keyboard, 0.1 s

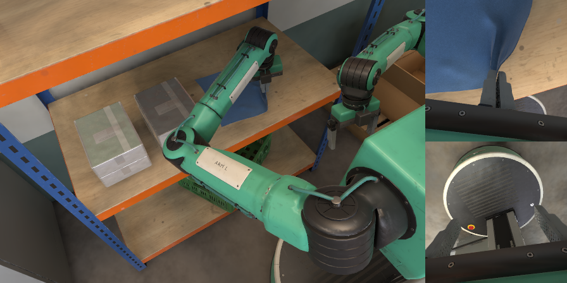R 342 723 512, 14 97 -21, 95 -7 31, 110. L 123 743 746, 13 98 12, 98 -14 10, 3. Camera 1412, -6 81 58, 100 7 0

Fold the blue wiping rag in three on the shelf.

L> a7 s3 q3 l2 z3
